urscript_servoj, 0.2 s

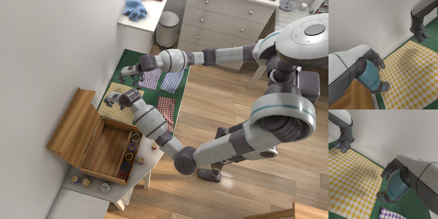R joints 57 21 -44 87 18 -72 40, 825 -78 75, 3 1 -100, 100 2 3, 50, tips 21 22 153, 30 93 154, 6 93 154. L joints 52 19 -32 86 19 -71 24, 830 114 75, 3 -2 -100, -99 12 -3, 49, tips 21 -23 153, 30 -93 154, 5 -93 154. Torso joints 521. Base. Camera 440 741 1328, 7 -49 -87, -95 -29 9
servoj([0.9946, 0.3746, -0.7667, 1.5123, 0.3110, -1.2638, 0.6908]) # right
rq_move(147) # right
set_thumb([0.021, 0.022, 0.153]) # right
set_index([0.030, 0.093, 0.154]) # right
set_middle([0.006, 0.093, 0.154]) # right
servoj([0.9057, 0.3366, -0.5613, 1.5080, 0.3387, -1.2372, 0.4120]) # left
rq_move(149) # left
set_thumb([0.021, -0.023, 0.153]) # left
set_index([0.030, -0.093, 0.154]) # left
set_middle([0.005, -0.093, 0.154]) # left
set_torso([0.521])
set_base([0.000, 0.000, 0.0000])

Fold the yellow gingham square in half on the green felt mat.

servoj([1.0083, 0.3359, -0.7769, 1.4565, 0.3067, -1.2565, 0.6878]) # right
set_thumb([0.021, 0.023, 0.153]) # right
servoj([0.8972, 0.3262, -0.5503, 1.4956, 0.2770, -1.2656, 0.4840]) # left
set_index([0.030, -0.092, 0.154]) # left
set_middle([0.006, -0.093, 0.154]) # left
set_base([0.000, 0.000, -0.0001])
